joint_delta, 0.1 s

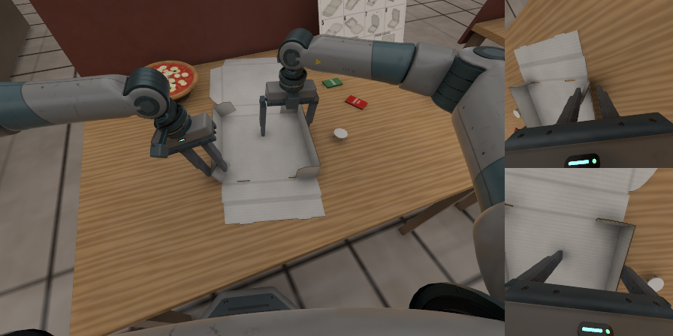R joints 83 32 -90 93 -97 86 62, 641 -161 15, 0 -1 -100, -1 -100 1, 127. L joints 82 38 -91 122 84 -69 83, 490 56 43, -1 -34 -94, 2 94 -34, 37. Torso joints 632. Base. Head -6 54. Camera 125 -8 547, 58 -6 -81, -10 -100 0

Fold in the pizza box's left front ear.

R498486485491487510510501 L534511518522542472474513 B500500500
